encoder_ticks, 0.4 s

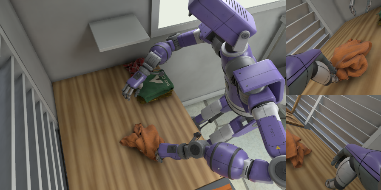R joints 61 41 -46 119 35 -53 23, 522 -47 917, 28 21 -93, 74 57 36, 41, tips 15 19 125, 21 75 125, 4 75 125, -13 75 122. L joints 92 90 -99 130 22 -27 58, 412 278 862, 17 -6 -98, -92 34 -18, 0, tips 16 -41 125, 22 -55 127, 4 -48 124, -13 -47 122. Torso joints 424. Base. Camera 547 668 1823, -7 -62 -78, -99 12 0
2740,2510,1521,3399,2441,1445,2305,41,15,19,125,21,75,125,4,75,125,-13,75,122,3091,3068,917,3531,2302,1735,2713,0,16,-41,125,22,-55,127,4,-48,124,-13,-47,122,424,0,0,2048

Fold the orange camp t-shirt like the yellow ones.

2847,2438,1445,3273,2592,1439,2155,41,15,19,125,21,75,125,4,75,125,-13,75,121,3091,3069,917,3532,2302,1736,2713,0,22,-86,96,18,-25,111,5,-37,118,-13,-47,122,424,0,0,2048
